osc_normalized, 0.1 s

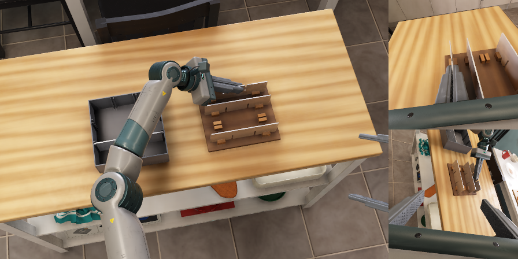R 466 -252 1131, 49 56 -67, 87 -26 41, 128. L 805 -41 914, 5 -81 -59, -100 -6 0, 2. Base. Camera 222 156 2109, 36 -4 -93, -12 -99 0

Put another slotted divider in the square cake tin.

[0.000, 0.000, 0.000, 0.000, 0.000, 0.000, -1.00, 0.002, 0.001, 0.061, 0.000, 0.000, 0.000, 1.00, 0.000, 0.000, 0.000]
